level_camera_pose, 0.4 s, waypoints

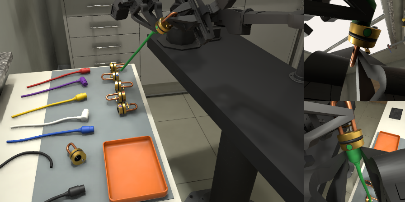R 14 274 754, 49 65 -57, -70 -9 -71, 21. L 47 236 724, -77 -20 -61, 36 66 -66, 5. Camera 566, 0 56 83, 100 -1 0
R504569438549565443430491429021 L512559431423480439536566434005

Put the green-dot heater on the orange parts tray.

R503569439549566443430491429042 L512559431423480439535566434001
